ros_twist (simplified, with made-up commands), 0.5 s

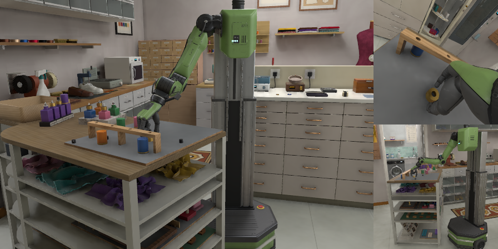R 549 -414 910, 0 0 -100, 69 -73 0, 26, tips 15 18 124, 15 76 126, 7 43 74, -10 40 66. Base. Camera 1801 -215 1260, -97 -4 -24, -3 100 -2

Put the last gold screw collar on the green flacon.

twist: {linear: {x: -0.014, y: -0.012, z: 0.041}, angular: {x: -0.06, y: 0.01, z: 0.01}}
gripper: {position: 0.030}
thumb: {thumb_x: 0.000, thumb_y: 0.000, thumb_z: 0.000}
index: {index_x: 0.000, index_y: 0.000, index_z: 0.000}
middle: {middle_x: 0.000, middle_y: 0.000, middle_z: 0.000}
ring: {ring_x: 0.000, ring_y: 0.000, ring_z: 0.000}
cmd_vel: {linear: {x: 0.000, y: 0.000}, angular: {z: 0.000}}
